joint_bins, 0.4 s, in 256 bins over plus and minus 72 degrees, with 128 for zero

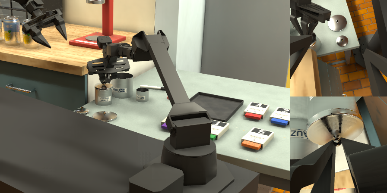R joints 57 59 42 1 37 -2, 445 134 89, 35 56 -75, -85 52 -1, 8. L joints 19 -14 128 51 58 63, 317 240 241, 5 -71 -70, -93 22 -29, 66. Camera -840 -988 643, 76 55 -34, 60 -80 3

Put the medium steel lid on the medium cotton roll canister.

128 131 123 128 130 128 0 128 128 128 128 128 128 255
